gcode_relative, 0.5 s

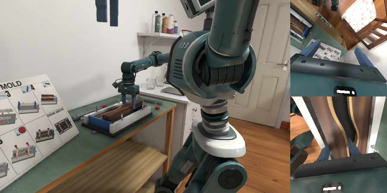R 341 -245 918, -3 -3 -100, 87 -50 -1, 53. L 332 252 1309, 0 0 -100, 0 100 0, 110. Base. Camera 223 721 1262, 3 -96 -28, -100 -4 4

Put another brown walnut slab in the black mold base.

T1 G91 G1 X-0.9 Y-0.8 Z-9.0 A2.4 B-1.3 C0.0 S43.0
